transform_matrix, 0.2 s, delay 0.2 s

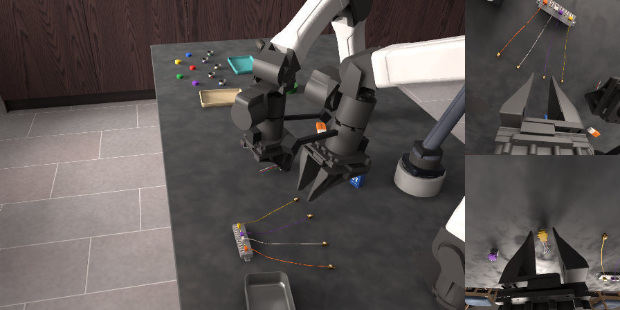R 295 -69 16, 0 0 -100, -39 92 -1, 37. L 287 129 94, 20 7 -98, 38 -92 2, 32. Camera 459 740 599, -5 -82 -57, -100 5 1
right matrix: -0.920 -0.393 0.003 0.295 -0.393 0.920 -0.004 -0.069 -0.001 -0.005 -1.000 0.016; gripper: 0.037
left matrix: 0.902 0.383 0.200 0.287 0.377 -0.924 0.067 0.129 0.210 0.015 -0.978 0.094; gripper: 0.032

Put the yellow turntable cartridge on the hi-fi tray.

right matrix: -0.921 -0.389 0.003 0.295 -0.389 0.921 -0.005 -0.069 -0.001 -0.005 -1.000 0.015; gripper: 0.025
